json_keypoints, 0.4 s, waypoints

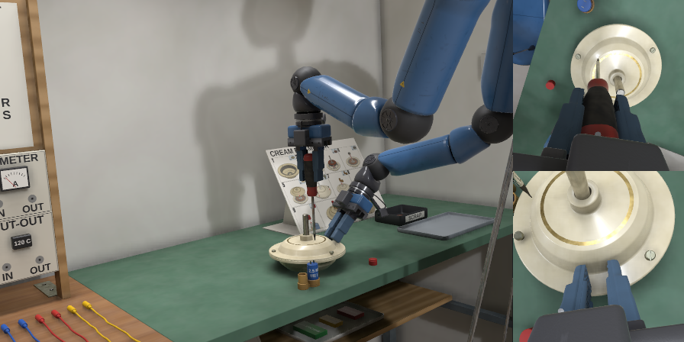R 508 -111 64, 34 58 -74, 86 -51 0, 20. L 509 1 241, 0 0 -100, 100 -8 0, 30. Base. Camera -80 1169 438, 53 -84 -14, -85 -53 -6
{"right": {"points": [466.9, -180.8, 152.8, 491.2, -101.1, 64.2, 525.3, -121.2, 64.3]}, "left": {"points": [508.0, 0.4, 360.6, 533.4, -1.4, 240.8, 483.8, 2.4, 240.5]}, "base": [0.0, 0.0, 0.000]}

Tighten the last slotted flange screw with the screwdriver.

{"right": {"points": [467.0, -179.7, 149.8, 491.2, -100.3, 60.9, 525.3, -120.4, 61.0]}, "left": {"points": [468.5, -6.6, 345.1, 478.7, -4.1, 225.1, 459.0, -8.8, 225.1]}, "base": [0.1, 0.0, 0.000]}
